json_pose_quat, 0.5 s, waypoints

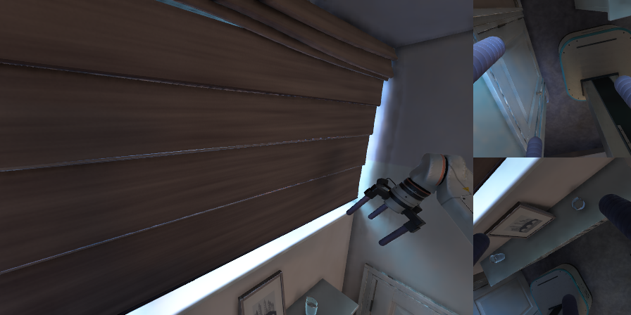R 350 -723 1264, 51 15 -85, 20 -98 -6, 116. L 368 240 1038, -1 0 -100, 0 -100 0, 116. Head -34 13. Camera 130 -55 1613, 81 -54 -22, -56 -83 0
{"right": {"position": [0.350, -0.723, 1.264], "rotation": [0.055, -0.957, -0.088, -0.273], "gripper": 0.116}, "left": {"position": [0.368, 0.240, 1.038], "rotation": [0.001, -1.000, 0.000, 0.003], "gripper": 0.116}, "head": [-0.591, 0.222]}

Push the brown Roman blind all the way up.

{"right": {"position": [0.366, -0.715, 1.265], "rotation": [0.055, -0.949, -0.089, -0.299], "gripper": 0.076}, "left": {"rotation": [0.001, -1.000, 0.000, 0.002]}, "head": [-0.598, 0.221]}
